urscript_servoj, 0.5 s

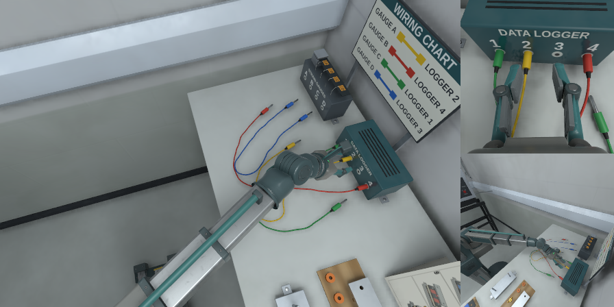R joints 63 91 129 133 152 41 34, 397 -829 80, 8 -82 -56, -100 -9 0, 40. Torso joints 600. Base. Camera 159 -438 804, 45 -10 -89, -28 -96 -4
servoj([1.0969, 1.5964, 0.129, 0.133, 2.6567, 0.7198, 0.6021])
rq_move(150)
set_torso([0.600])
set_base([0.000, 0.000, 0.0000])

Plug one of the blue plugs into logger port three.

servoj([0.9601, 1.5838, 0.152, 0.155, 2.6819, 0.6851, 0.5668])
set_base([0.000, 0.000, -0.0003])
